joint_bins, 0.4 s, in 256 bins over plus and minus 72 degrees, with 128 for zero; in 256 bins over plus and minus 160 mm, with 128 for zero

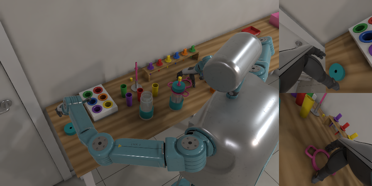R joints 81 82 -105 117 -139 34 -129, 434 -370 874, 1 0 -100, 99 17 1, 96, tips 15 -9 124, 21 103 125, 4 103 126. L joints 83 38 -78 58 62 -56 33, 686 329 961, -1 -2 -100, -99 -12 1, 96, tips 15 9 124, 21 -103 125, 4 -103 126. Torso joints 324. Base. Camera -84 649 1917, 47 -52 -72, -75 -67 -1

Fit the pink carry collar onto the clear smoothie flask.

128 128 128 128 128 128 128 255 128 128 128 128 128 128 128 128 128 124 126 128 123 126 133 128 255 128 128 128 128 128 128 128 128 128 128 128 128 128
